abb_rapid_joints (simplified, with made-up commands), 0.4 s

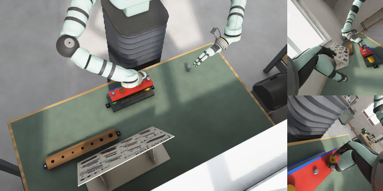R joints 62 56 -85 95 133 -60 -64, 377 -154 127, -1 -1 -100, -38 92 0, 12, tips 13 22 104, 13 55 105, 6 38 53. L joints 44 61 -54 97 144 -42 -48, 456 125 253, 0 -53 -85, -37 79 -49, 69, tips 13 2 105, 20 -80 105, 5 -81 105. Torso joints 426. Base. Camera 929 -456 1229, -38 23 -89, 44 90 4
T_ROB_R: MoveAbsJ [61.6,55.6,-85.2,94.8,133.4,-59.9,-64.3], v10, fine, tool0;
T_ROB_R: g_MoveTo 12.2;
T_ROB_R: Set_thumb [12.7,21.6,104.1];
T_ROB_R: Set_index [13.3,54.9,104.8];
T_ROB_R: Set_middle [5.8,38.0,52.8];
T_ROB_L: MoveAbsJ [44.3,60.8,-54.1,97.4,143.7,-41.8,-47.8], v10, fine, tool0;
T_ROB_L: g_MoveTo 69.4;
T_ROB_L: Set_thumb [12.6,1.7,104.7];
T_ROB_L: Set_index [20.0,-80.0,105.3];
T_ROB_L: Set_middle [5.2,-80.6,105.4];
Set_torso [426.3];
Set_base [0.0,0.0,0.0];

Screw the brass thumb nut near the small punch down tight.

T_ROB_R: MoveAbsJ [68.3,62.9,-99.8,109.3,95.3,-23.7,-16.1], v150, fine, tool0;
T_ROB_R: g_MoveTo 0.0;
T_ROB_R: Set_thumb [15.1,36.4,100.2];
T_ROB_R: Set_index [15.0,41.9,100.7];
T_ROB_R: Set_middle [5.8,38.0,52.7];
T_ROB_L: MoveAbsJ [44.5,60.7,-54.2,97.3,143.8,-41.9,-47.7], v10, fine, tool0;
T_ROB_L: g_MoveTo 69.3;
T_ROB_L: Set_thumb [12.4,2.6,104.9];
T_ROB_L: Set_index [20.0,-81.0,105.4];
T_ROB_L: Set_middle [5.1,-80.4,105.4];
Set_base [0.0,0.1,0.0];
